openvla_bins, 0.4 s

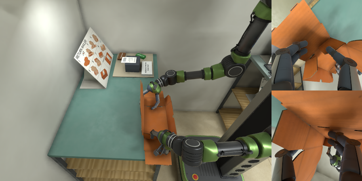R 70 89 948, -41 90 -14, 91 41 -2, 60, tips 0 -39 146, 12 38 146, -12 37 146. L 107 261 766, -23 41 88, -64 -75 18, 50, tips 0 34 146, 12 -32 146, -12 -33 146. Base. Camera 1646, -2 -69 -73

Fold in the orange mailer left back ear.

128 128 128 128 128 128 142 128 128 128 128 129 129 128 128 128 127 119 136 97 133 174 100 128 128 128 128 128 128 128 128 128 128 128 128
